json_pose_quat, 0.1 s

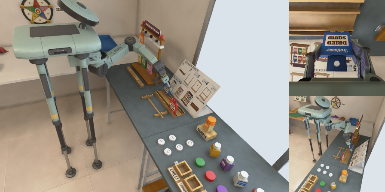R 742 -209 885, 50 -1 -87, 2 100 0, 79. Base. Camera -60 -1222 1772, 39 68 -62, 90 -44 9
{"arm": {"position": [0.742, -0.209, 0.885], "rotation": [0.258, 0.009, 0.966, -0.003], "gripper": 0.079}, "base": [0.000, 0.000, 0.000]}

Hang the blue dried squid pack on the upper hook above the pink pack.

{"arm": {"position": [0.742, -0.209, 0.892], "gripper": 0.075}}
